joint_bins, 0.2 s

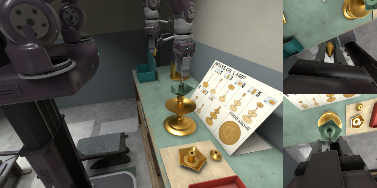R joints -24 45 14 80 0 40 25, 494 3 306, 1 0 -100, -1 -100 0, 58. L joints 7 19 26 103 1 32 137, 425 235 352, 1 0 -100, -58 -81 0, 29. Torso joints 926. Base. Camera 249 -589 553, 9 87 -49, 99 -15 -8

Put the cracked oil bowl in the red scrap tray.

128 134 129 125 128 124 128 120 128 128 128 128 128 128 128 0 128 128 128 128
